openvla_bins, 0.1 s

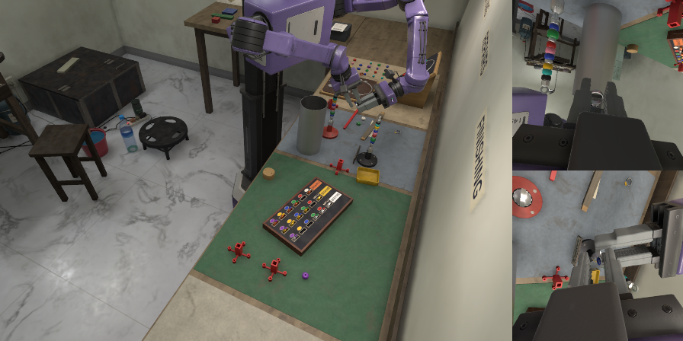R 366 -259 1267, 51 59 63, 86 -40 -32, 20. L 392 -243 1284, -86 40 32, 7 70 -71, 20. Base. Camera 930, -1 -71 -70

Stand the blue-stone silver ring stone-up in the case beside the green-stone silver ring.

128 128 128 128 128 128 55 128 128 128 128 128 128 0 128 128 128
